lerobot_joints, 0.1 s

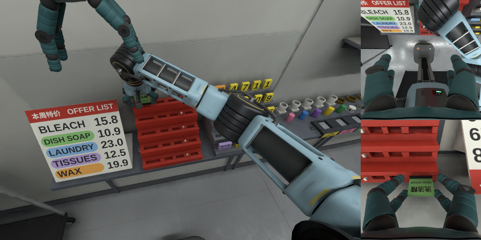R joints 75 -3 -62 61 -138 93 143, 611 37 1049, 39 0 -92, 0 100 0, 63, tips 19 -39 131, 19 39 131, -19 35 131, -19 -34 131. L joints 153 15 -123 78 -31 98 -41, 418 69 1319, 0 0 -100, 0 -100 0, 112, tips 19 66 131, 19 -66 131, -19 -66 131, -19 66 131. Torso joints 753. Base. Head -11 49. Camera 131 -15 1450, 65 -13 -75, -20 -98 0
{"right_j1.pos": 74.6, "right_j2.pos": -3.4, "right_j3.pos": -61.8, "right_j4.pos": 60.7, "right_j5.pos": -137.7, "right_j6.pos": 92.7, "right_j7.pos": 142.7, "right_grip.pos": 56, "right_thumb_x.pos": 18.6, "right_thumb_y.pos": -39.5, "right_thumb_z.pos": 130.9, "right_index_x.pos": 18.6, "right_index_y.pos": 39.2, "right_index_z.pos": 131.2, "right_middle_x.pos": -18.6, "right_middle_y.pos": 34.7, "right_middle_z.pos": 131.3, "right_ring_x.pos": -18.6, "right_ring_y.pos": -34.4, "right_ring_z.pos": 131.3, "left_j1.pos": 153.2, "left_j2.pos": 14.7, "left_j3.pos": -122.5, "left_j4.pos": 77.6, "left_j5.pos": -30.5, "left_j6.pos": 97.7, "left_j7.pos": -41.4, "left_grip.pos": 100, "left_thumb_x.pos": 18.6, "left_thumb_y.pos": 66.1, "left_thumb_z.pos": 131.0, "left_index_x.pos": 18.6, "left_index_y.pos": -66.1, "left_index_z.pos": 131.0, "left_middle_x.pos": -18.6, "left_middle_y.pos": -66.1, "left_middle_z.pos": 131.0, "left_ring_x.pos": -18.6, "left_ring_y.pos": 66.1, "left_ring_z.pos": 131.0, "t1.pos": 752.5, "forward.pos": 0.0, "left.pos": 0.0, "turn_left.pos": 0.0, "pan.pos": -11.5, "tilt.pos": 48.6}

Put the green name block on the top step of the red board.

{"right_j1.pos": 73.8, "right_j2.pos": -3.2, "right_j3.pos": -62.2, "right_j4.pos": 60.8, "right_j5.pos": -138.0, "right_j6.pos": 91.9, "right_j7.pos": 142.8, "right_grip.pos": 56, "right_thumb_x.pos": 18.6, "right_thumb_y.pos": -40.0, "right_thumb_z.pos": 130.8, "right_index_x.pos": 18.6, "right_index_y.pos": 39.5, "right_index_z.pos": 131.2, "right_middle_x.pos": -18.6, "right_middle_y.pos": 20.1, "right_middle_z.pos": 129.3, "right_ring_x.pos": -18.6, "right_ring_y.pos": -19.7, "right_ring_z.pos": 129.2, "left_j1.pos": 153.2, "left_j2.pos": 14.7, "left_j3.pos": -122.5, "left_j4.pos": 77.6, "left_j5.pos": -30.5, "left_j6.pos": 97.7, "left_j7.pos": -41.4, "left_grip.pos": 100, "left_thumb_x.pos": 18.6, "left_thumb_y.pos": 66.1, "left_thumb_z.pos": 131.0, "left_index_x.pos": 18.6, "left_index_y.pos": -66.1, "left_index_z.pos": 131.0, "left_middle_x.pos": -18.6, "left_middle_y.pos": -66.1, "left_middle_z.pos": 131.0, "left_ring_x.pos": -18.6, "left_ring_y.pos": 66.1, "left_ring_z.pos": 131.0, "t1.pos": 752.6, "forward.pos": 0.0, "left.pos": -0.2, "turn_left.pos": 0.0, "pan.pos": -11.5, "tilt.pos": 48.5}
